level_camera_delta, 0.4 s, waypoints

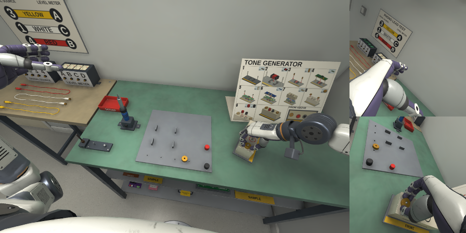R 294 518 289, 0 100 0, -75 0 67, 16, tips 16 31 124, 23 62 125, 6 63 125, -10 42 56, -22 42 51. L -335 198 373, 67 33 67, 69 6 -72, 96, tips 15 12 123, 21 -106 124, 4 -106 125, -13 -107 122, -28 -104 102. Base. Camera 1446, 0 76 65, 100 0 0

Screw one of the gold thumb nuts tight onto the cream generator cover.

R502499503501528499486t500519493i498491497m500489496r500500500l500500500 L501500501 B500500500
